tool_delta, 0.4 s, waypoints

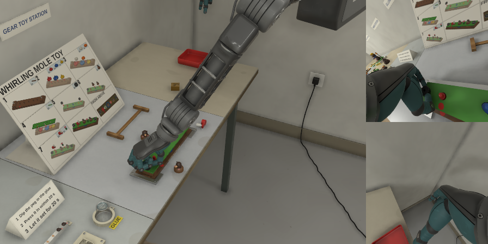R 96 662 1745, -20 95 -25, -13 22 97, 72, tips 15 -12 123, 16 105 124, 6 44 75, -10 40 66. L -100 839 899, 0 100 0, 96 0 28, 10, tips 18 -29 106, 18 -64 107, 6 -43 73, -10 -40 65. Base. Camera 862, 1 59 80, 100 -1 0

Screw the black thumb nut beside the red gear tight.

R500499500500500500499t500500500i500500500m500500500r500500500 L498498498500499555490t499490496i501509496m500500494r500500495 B500500500
